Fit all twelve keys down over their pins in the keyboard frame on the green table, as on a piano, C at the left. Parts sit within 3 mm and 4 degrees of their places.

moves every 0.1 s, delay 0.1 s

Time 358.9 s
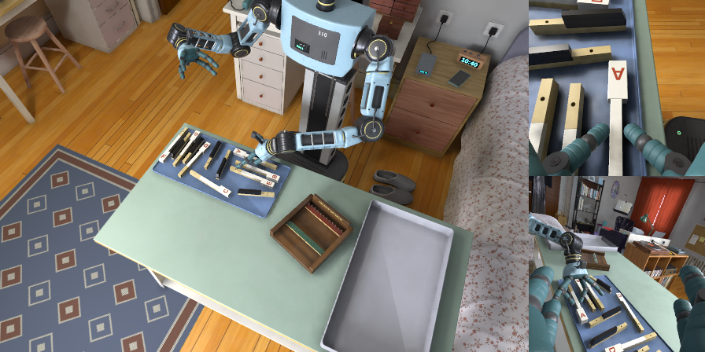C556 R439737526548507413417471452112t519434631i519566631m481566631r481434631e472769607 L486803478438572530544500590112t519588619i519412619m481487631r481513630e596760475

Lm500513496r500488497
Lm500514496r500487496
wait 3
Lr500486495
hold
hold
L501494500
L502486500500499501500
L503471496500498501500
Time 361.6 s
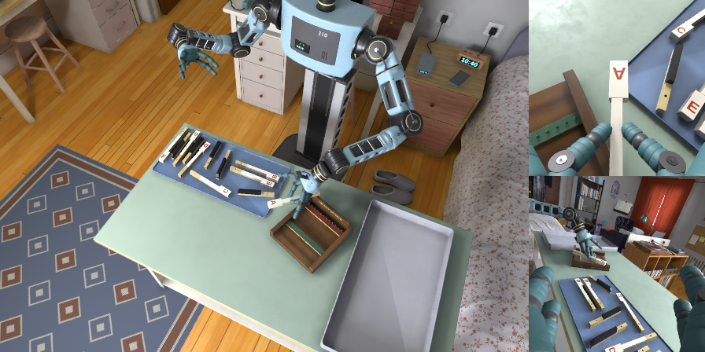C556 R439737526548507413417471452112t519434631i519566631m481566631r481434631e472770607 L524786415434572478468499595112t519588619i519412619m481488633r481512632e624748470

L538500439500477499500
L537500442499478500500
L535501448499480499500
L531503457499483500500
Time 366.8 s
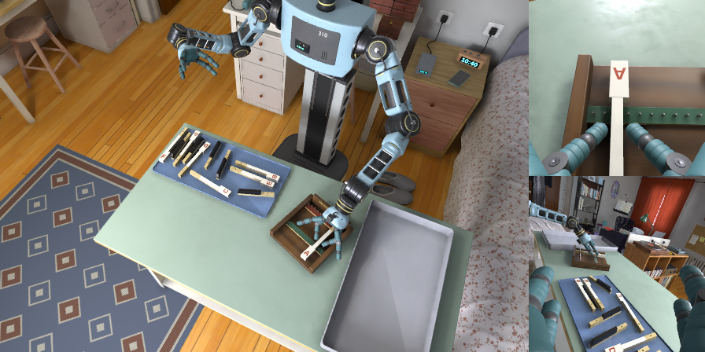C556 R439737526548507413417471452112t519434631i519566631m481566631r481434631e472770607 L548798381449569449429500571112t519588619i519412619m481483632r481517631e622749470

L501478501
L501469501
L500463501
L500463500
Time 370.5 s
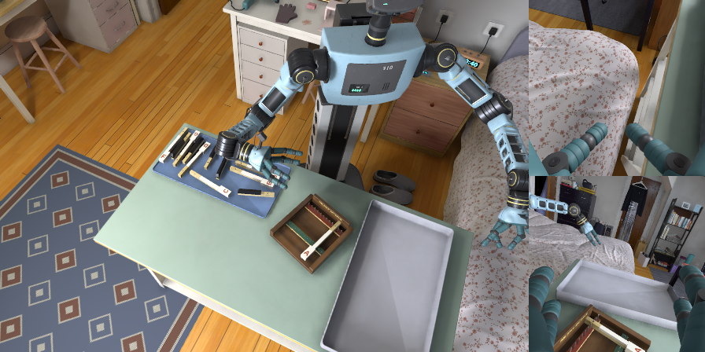C556 R522737414592507462465471411112t519434631i519566631m481566631r481434631e496770498 L697781369492569428401500511112t519588619i519412619m481483632r481517631e704744485

hold
Rt500491496i500510496m500498499r500502499
Rt500480489i500518490m500490502r500510502
Rt500480488i500518490m500480505r500520505
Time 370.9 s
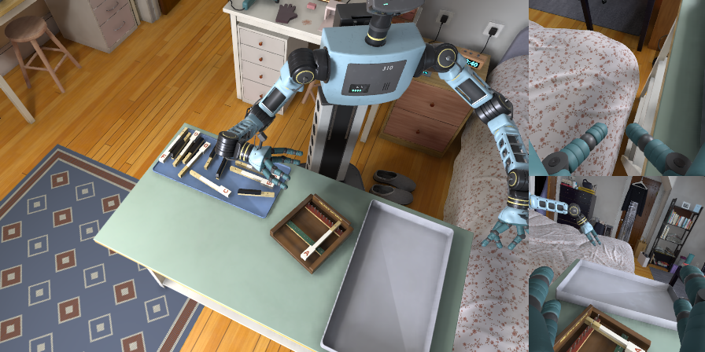C556 R522737414592507462465471411112t519432630i519568631m481565631r481435631e496770498 L697781369492569428401500511112t519588619i519412619m481483632r481517631e704744485

Ri500515490m500480504r500520504
Rm500480503r500520503
Rm500480501r500520501
Rm500480500r500520500
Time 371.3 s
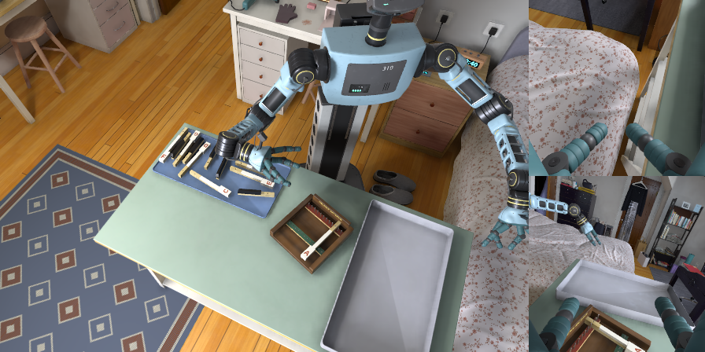C556 R522737414592507462465471411112t519413619i519586620m481545635r481455635e497770498 L697781369492569428401500511112t519588619i519412619m481483632r481517631e704744485

Rm500484499r500516499
Rm500488498r500512498
Rm500492497r500508497
Rm500494497r500506497
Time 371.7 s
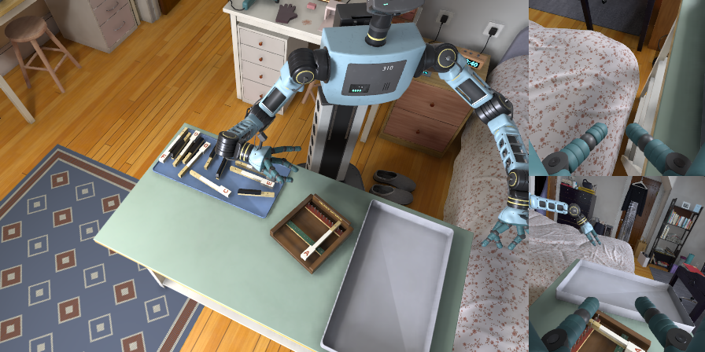C556 R522737414592507462465471411112t519412619i519588618m481525635r481475635e497770498 L697781369492569428401500511112t519588619i519412619m481483632r481517631e704744485

Rm500494497r500506497
hold
hold
hold
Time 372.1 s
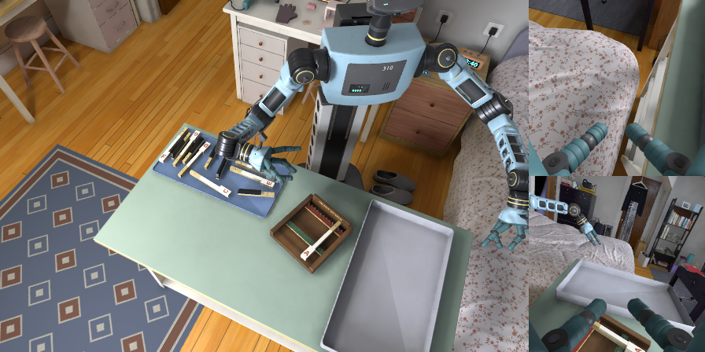C556 R522737414592507462465471411112t519412619i519588618m481518632r481482632e497770498 L697781369492569428401500511112t519588619i519412619m481483632r481517631e704744485

hold
R500499502
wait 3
R498503505501500501500
R496508510503501503500
R491517520506502506500
R487526528509502509500
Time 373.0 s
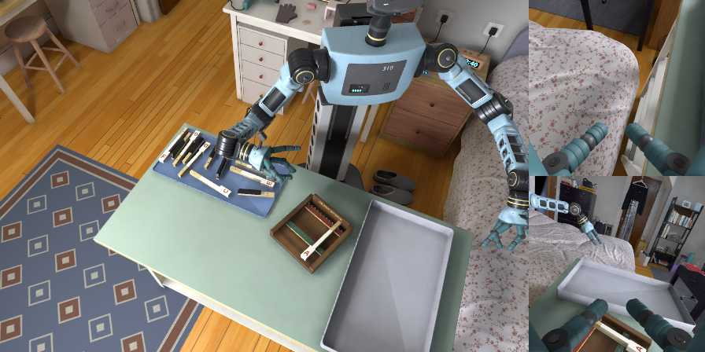C556 R521738415592508462465472411112t519412619i519588618m481517631r481483631e496770499 L697781369492569428401500511112t519588619i519412619m481483632r481517631e704744485

R483536537511503512500
R481542542513503514500
R479545545515503515500
R478546546516503516500
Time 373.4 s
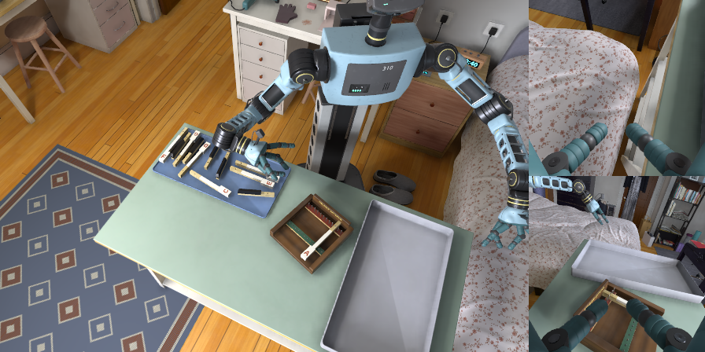C556 R516749425589523460465477409112t519412619i519588618m481517631r481483631e496769510 L697781369492569428401500511112t519588619i519412619m481483632r481517631e704744485

R478547546516503516500e497482550
R479547547516504516500e498479550
R479548547515503516500
R479548546515503516500
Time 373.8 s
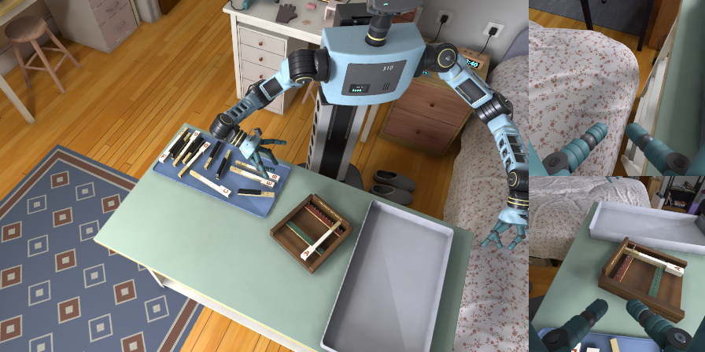C556 R509764440581545462464487408112t519412619i519588618m481517631r481483631e496765526 L697781369492569428401500511112t519588619i519412619m481483632r481517631e704744485

R480549543515503515500
R481549540514503514500
R484547533512503512500
R488542526509502510500
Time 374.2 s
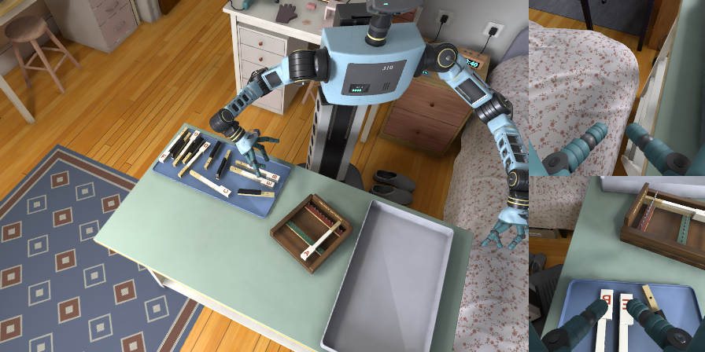C556 R502781454571563468462496408112t519412619i519588618m481517631r481483631e500760537 L697781369492569428401500511112t519588619i519412619m481483632r481517631e704744485

R492533517
R496523510503500504500
R498513505
R499506502501500501500
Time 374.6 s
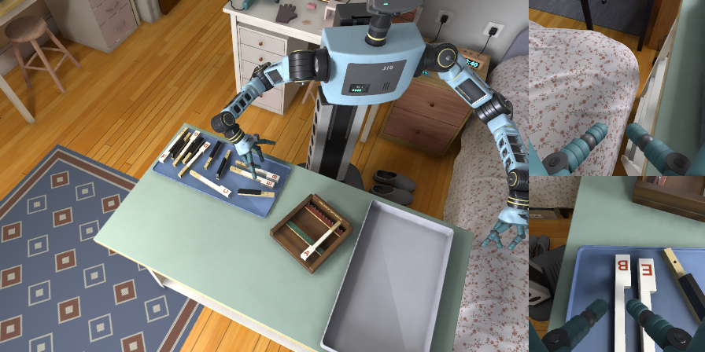C556 R499793461565571472460500408112t519412619i519588618m481517631r481483631e502759542 L697781369492569428401500511112t519588619i519412619m481483632r481517631e704744485

hold
hold
hold
R500504499
R500509498
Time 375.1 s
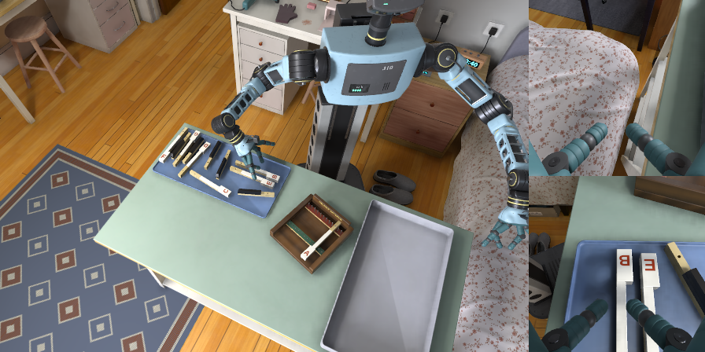C556 R498795461564572472460500408112t519412619i519588618m481517631r481483631e502759542 L697781369492569428401500511112t519588619i519412619m481483632r481517631e704744485

R500515497500501500500
R500517499
R500517500
R500514501
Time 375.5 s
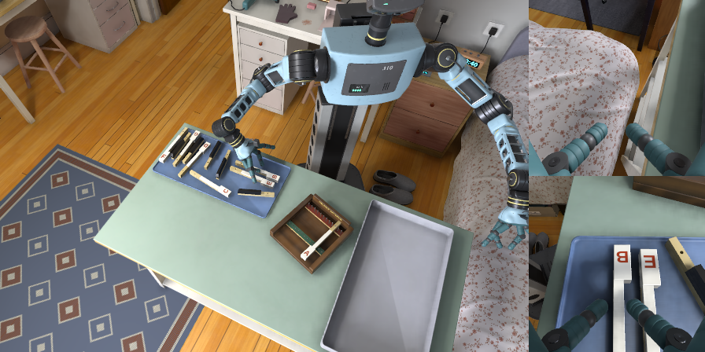C556 R498799460564572472460500408112t519412619i519588618m481517631r481483631e503759541 L697781369492569428401500511112t519588619i519412619m481483632r481517631e704744485

R500511501
R500507501
hold
hold
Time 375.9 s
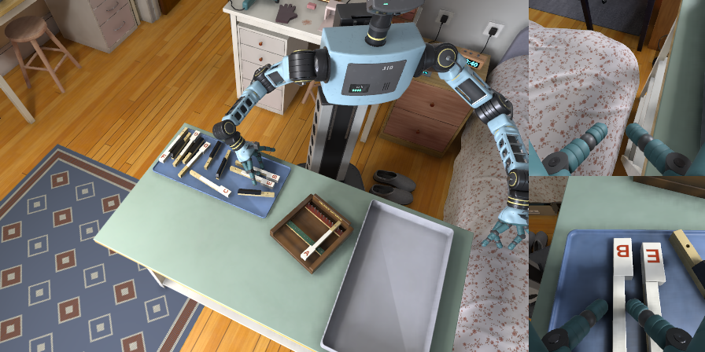C556 R499803460564572472460500409112t519412619i519588618m481517631r481483631e503760541 L697781369492569428401500511112t519588619i519412619m481483632r481517631e704744485

hold
Rm500493500r500507500
Rm500488498r500512498
hold
Rm500488496r500512496
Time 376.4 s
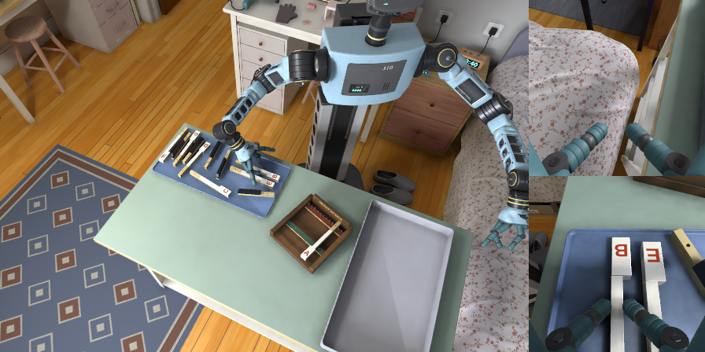C556 R498803460564572472459500409112t519412619i519588618m481512632r481488632e503760541 L697781369492569428401500511112t519588619i519412619m481483632r481517631e704744485

Rm500485494r500515494
Rm500485494
Rr500515494
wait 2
R500494501
R500486500
R501472498500501500500
R505460493500504500500
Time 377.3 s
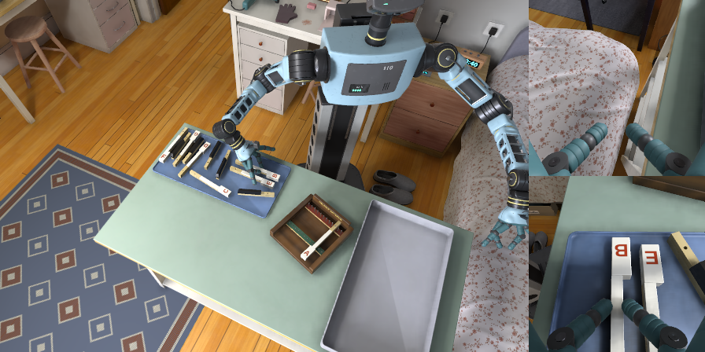C556 R498801460564572472459500409112t519412619i519588618m481512632r481488632e503760541 L697781369492569428401500511112t519588619i519412619m481483632r481517631e704744485

R513458480500510500500
R521464467499517500500
R526475457499522500500
R528485453499524499500
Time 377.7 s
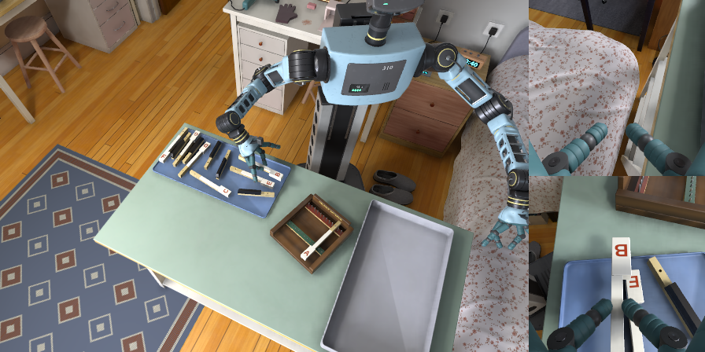C556 R503788453559573465449500414112t519412619i519588618m481512632r481488632e503760541 L697781369492569428401500511112t519588619i519412619m481483632r481517631e704744485

R527493452499525499500
R526497452499526499500
R526498453499526500500
R525498454499526500500
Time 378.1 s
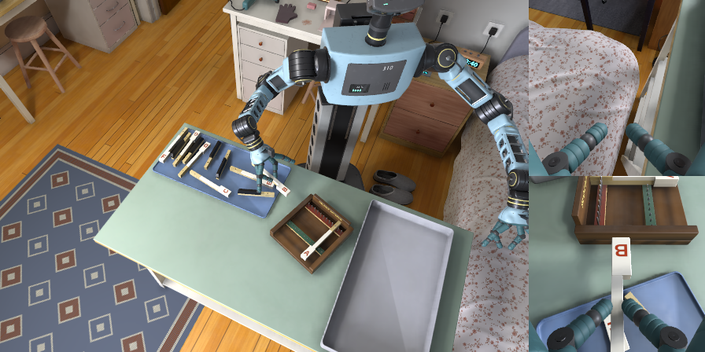C556 R511786437547572450427500431112t519412619i519588618m481512632r481488632e506765536 L697781369492569428401500511112t519588619i519412619m481483632r481517631e704744485

R525499455499526500500
R524499456499526500500
R524499457499526500500
R523499459499526500500
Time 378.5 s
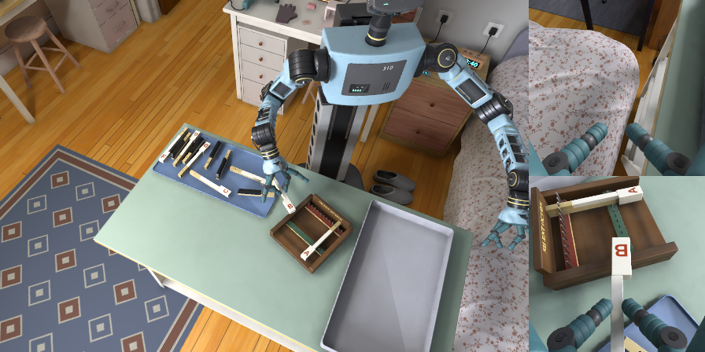C556 R519786422531573439411500455112t519412618i519588618m481512632r481488632e510771529 L697781369492569428401500511112t519588619i519412619m481483632r481517631e704744485

R523499460499526500500
R522499461499526500500
R522499461499525500500
R522498462499525500500
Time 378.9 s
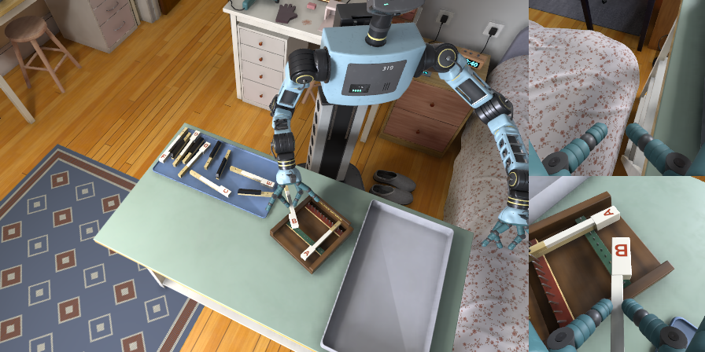C556 R526786408512572432402500483112t519412618i519588618m481512632r481488632e519777517 L697781369492569428401500511112t519588619i519412619m481483632r481517631e704744485

R523499464499525500500
R523499465499526500500
R523499467500526500500
R523499468500525500500
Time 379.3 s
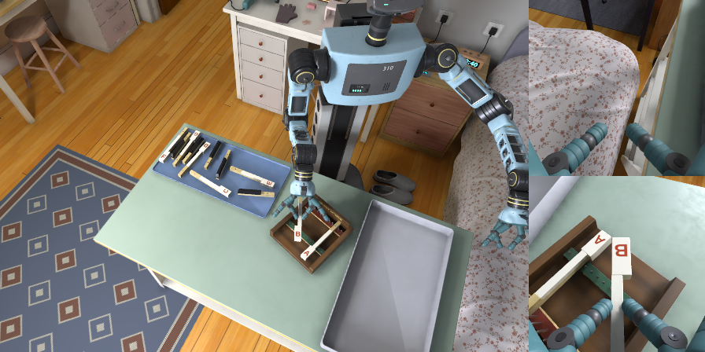C556 R532786396492572431401500511112t519412618i519588618m481512632r481488632e532780505 L697781369492569428401500511112t519588619i519412619m481483632r481517631e704744485

R523499469500525500500
R524499470500525501500e530490460
R524499471499525501500e517489456
R524499472499525501500e507487453
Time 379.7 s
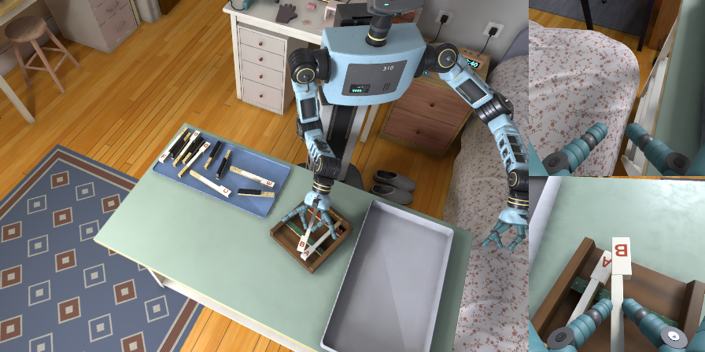C556 R540786386473572436408500539112t519412618i519588618m481512632r481488632e545778492 L697781369492569428401500511112t519588619i519412619m481483632r481517631e704744485

R523499475499523500500e504485454
R521500478499521500500e505483457
R519502483500518500500e507483464
R516503488500515500500e507485472
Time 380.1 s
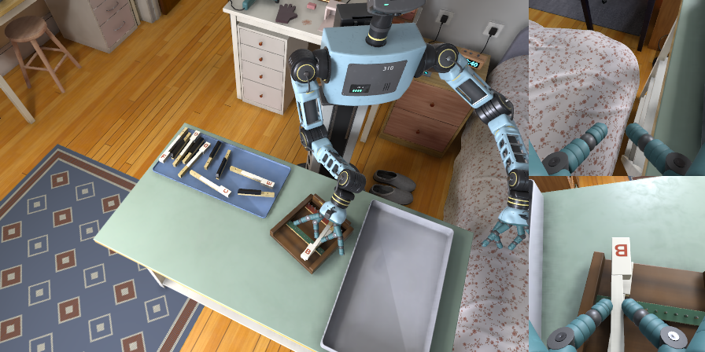C556 R547786378457572445421499561112t519412618i519588618m481512632r481488632e547774478 L697781369492569428401500511112t519588619i519412619m481483632r481517631e704744486

R513505494500510499500e504489481
R509505498499506499500e501494488
hold
hold
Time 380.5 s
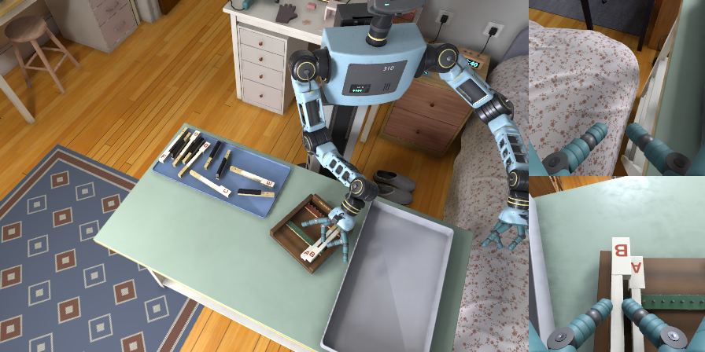C556 R551788375451572451429500571112t519412618i519588618m481512632r481488632e549770470 L697781369492569428401499511112t519588619i519412619m481483632r481517631e704744486

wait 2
R499500501500500500500
hold
R500501502
R502503502500500501500
R503505503500500502500
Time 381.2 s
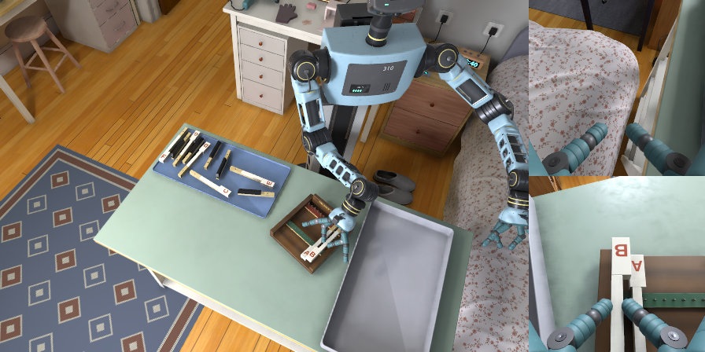C556 R552788375450572451429500571112t519412618i519588618m481512632r481488632e548770470 L697781369492569428401499511112t519588619i519412619m481483632r481517631e704744486

R503505502500501503500
R501504502500501503500
R501502502499500503500
R500501502498500502500
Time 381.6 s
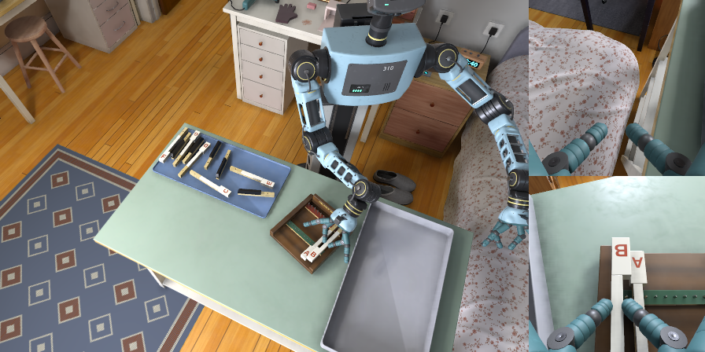C556 R553790376448570451430498571112t519412618i519588618m481512632r481488632e549770470 L697781369492569428401499511112t519588619i519412619m481483632r481517631e704744486

R500502502498500502500
R499504502
R499505501499500501500
R499505501
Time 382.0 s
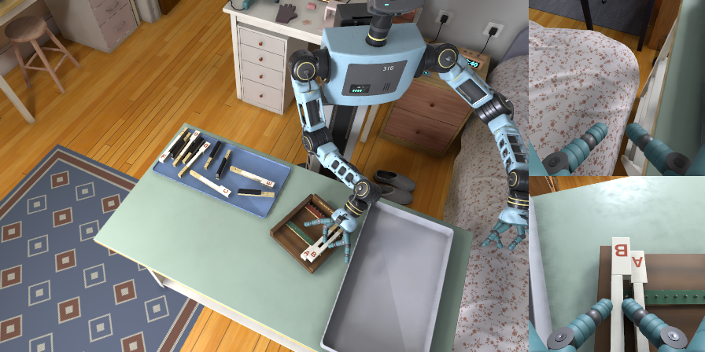C556 R553791376446568450430497571112t519412618i519588618m481512632r481488632e549770471 L697781369492569428401499511112t519588619i519412619m481483632r481517631e704744486

R499505501
R499505501
R498506501501500499500
R498506501501500498500
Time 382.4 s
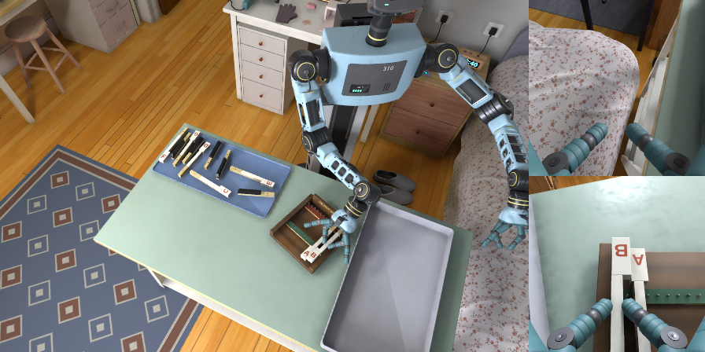C556 R553793376446567450430497571112t519412618i519588618m481512632r481488632e549771471 L697781369492569428401499511112t519588619i519412619m481483632r481517631e704744486

R499506501502500498500
R499505501
R499502501501500499500
hold
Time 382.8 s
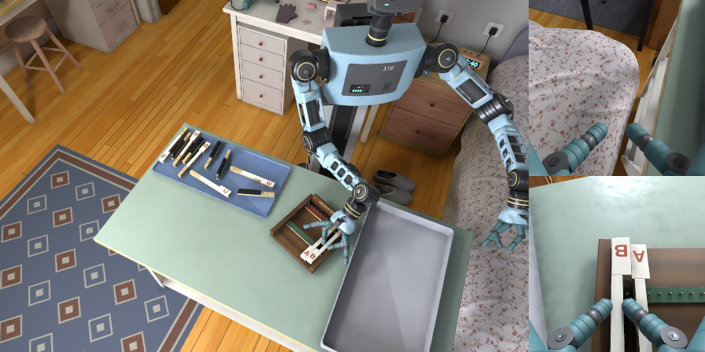C556 R553795376447569451430497571112t519412618i519588618m481512632r481488632e549771471 L697781369492569428401499511112t519588619i519412619m481483632r481517631e704744486

hold
hold
hold
Rm500508500r500492500
Rm500510500r500490500
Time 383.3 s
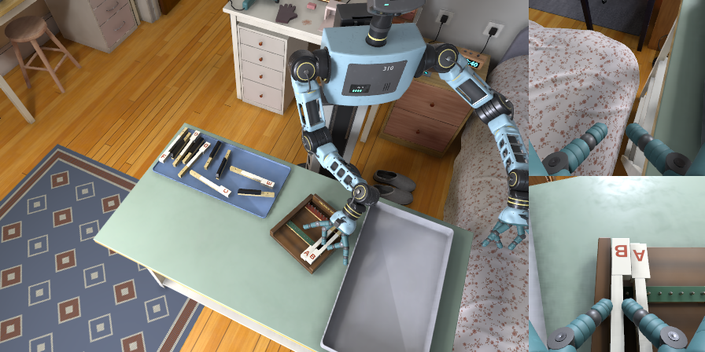C556 R553795376448570451430497571112t519412618i519588618m481512632r481488632e549771471 L697781369492569428401499511112t519588619i519412619m481483632r481517631e704744486

Rm500509499r500491499
R499500501m500504500r500496500
Rm500499500r500501500
Rm500497500r500503500
Rm500497500r500503500
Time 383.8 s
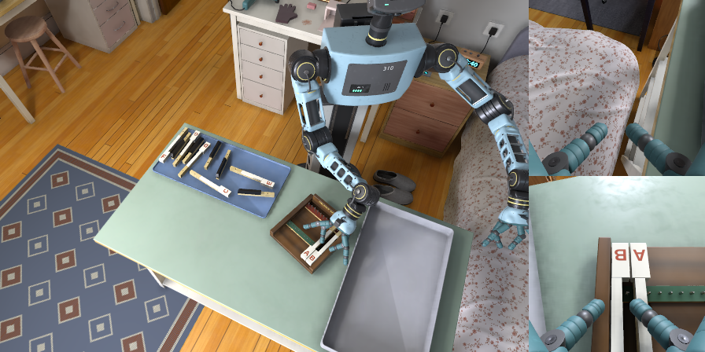C556 R553795376448570451430497571112t519412618i519588618m481520631r481480631e549771471 L697781369492569428401499511112t519588619i519412619m481483632r481517631e704744486

hold
hold
Rm500499500
hold
R498499500
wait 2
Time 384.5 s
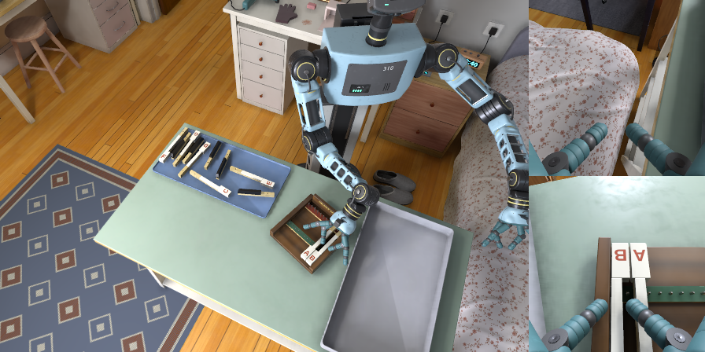C556 R553795376448570451430497571112t519412618i519588618m481517631r481483631e549771471 L697781369492569428401499511112t519588619i519412619m481483632r481517631e704744486

hold
hold
R498494503
R494489505
R484483514501499499500
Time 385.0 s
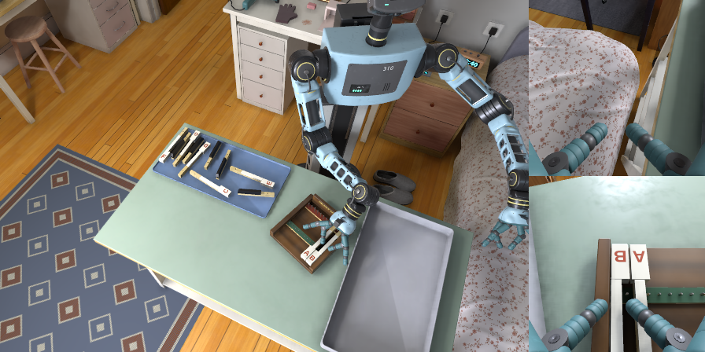C556 R552794376448570451430497571112t519412618i519588618m481517631r481483631e549771471 L697781369492569428401499511112t519588619i519412619m481483632r481517631e704744486

R472481523501498499500
R460484534502497498500e474516526
R451488541503497498500
R446494545503497498500
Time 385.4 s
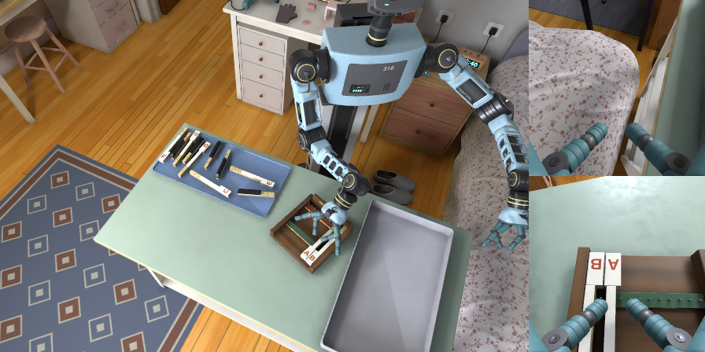C556 R544789383450571451428498569112t519412618i519588618m481517631r481483631e545774476 L697781369492569428401499511112t519588619i519412619m481483632r481517631e704744486

R444497546503497498500
R444500547503497498500
R444500547503497498500e466507546
R443500548503497498500e466503547
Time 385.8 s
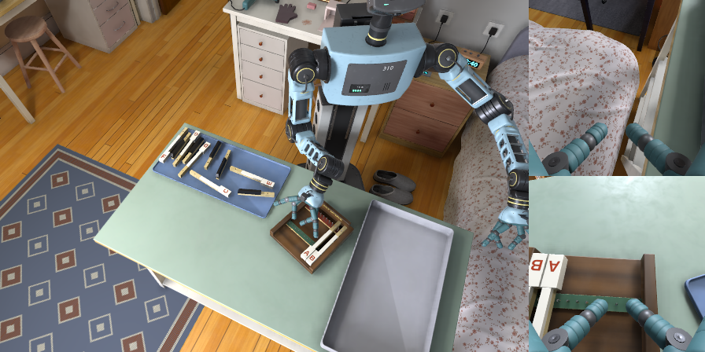C556 R526788398454574451425498566112t519412618i519588618m481517631r481483631e534779490 L697781369492569428401499511112t519588619i519412619m481483632r481517631e704744486

R443500548503497498500e467499548
R443500548504496498500
R444500548504496498500
R444500548504496498500
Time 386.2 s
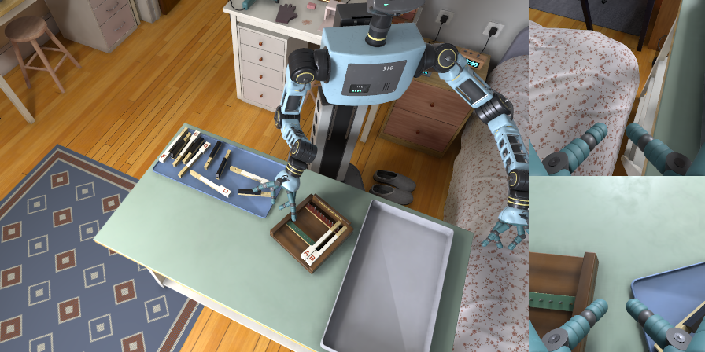C556 R508788413459577451422498563112t519412618i519588618m481517631r481483631e523779506 L697781369492569428401499511112t519588619i519412619m481483632r481517631e704744485

R445500547503497499500e482485549
R445500547503497499500e484482548
R444500547503497498500e487480545
R444500547503497498500e491480542
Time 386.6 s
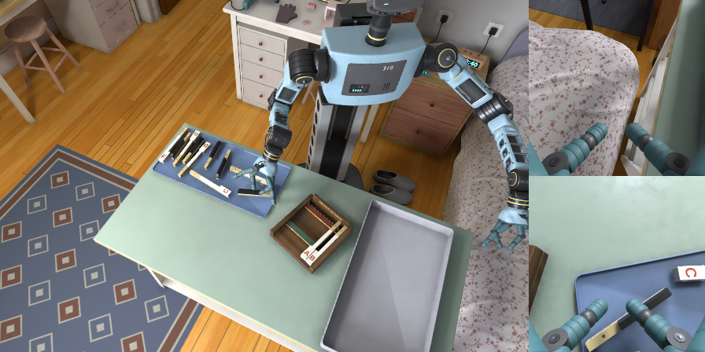C556 R491788428463580452419498559112t519412618i519588618m481517631r481483631e517775523 L697781369492569428401499511112t519588619i519412619m481483632r481517631e704744485

R445500548503497498500e494479539
R446500549503497498500e495479536
R446499549503497498500e495479531
R446499548503497498500e495479527
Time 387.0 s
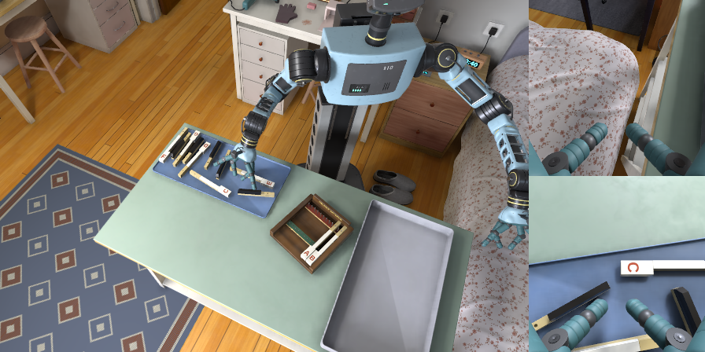C556 R473789443467582454417499556112t519412618i519588618m481517631r481483631e514768536 L697781369492569428401499511112t519588619i519412619m481483632r481517631e704744485

R446499548503497498500e493480523
R446499548503497498500
R446499548503497498500
R446499548503497498500
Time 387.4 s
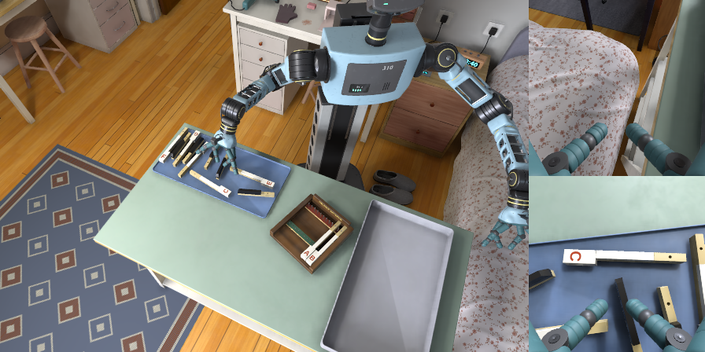C556 R455789459472585455415499552112t519412618i519588618m481517631r481483631e512761544 L697781369492569428401499511112t519588619i519412619m481483632r481517631e704744485

R446500548503497499500
R447501548503497499500
R448504547503497499500e485495497
R455509541502497498500e486499493
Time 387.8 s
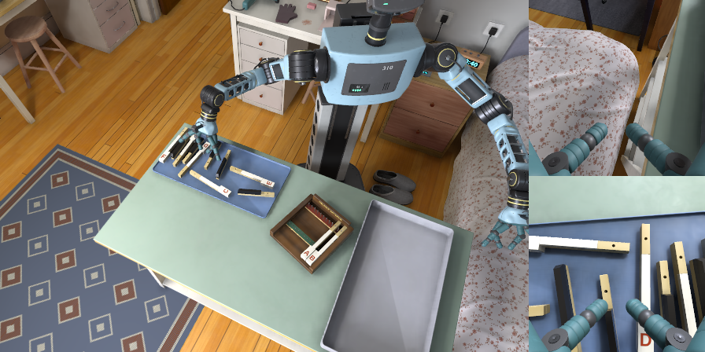C556 R438789474475587457413499549112t519412618i519588618m481517631r481483631e507756548 L697781369492569428401500511112t519588619i519412619m481483632r481517631e704744485

R463514534502498499500e488501492
R475516523
R486515514502499500500
R494510507501500500500
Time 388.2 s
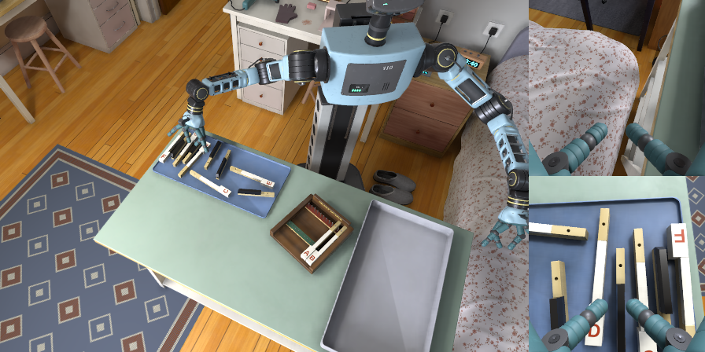C556 R426793484478588458411500546112t519412618i519588618m481517631r481483631e503756546 L697781369492569428401500511112t519588619i519412619m481483632r481517631e704744485

hold
R500502501
hold
hold
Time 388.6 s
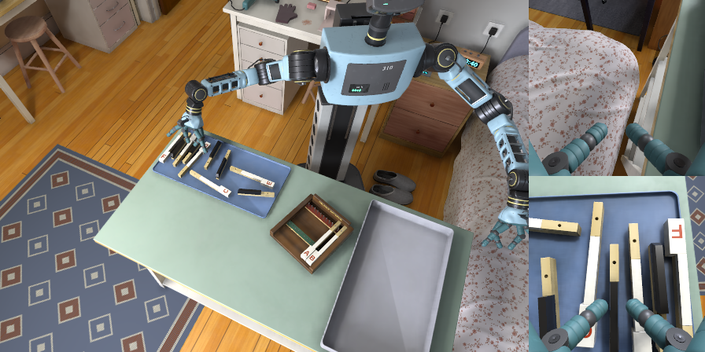C556 R425795485478588458411500546112t519412618i519588618m481517631r481483631e503756545 L697781369492569428401500511112t519588619i519412619m481483632r481517631e704744485

hold
hold
hold
R501500501
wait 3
R501504500
R502510500
R502514500
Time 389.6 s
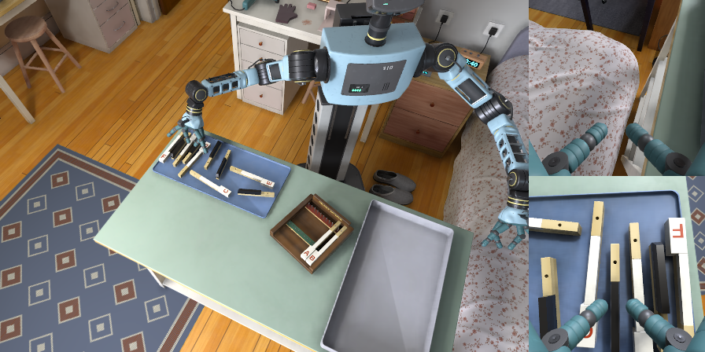C556 R425795485478588458411500546112t519412618i519588618m481517631r481483631e503756545 L697781369492569428401500511112t519588619i519412619m481483632r481517631e704744485

R502515500
R501512501
R501508501
R500505501
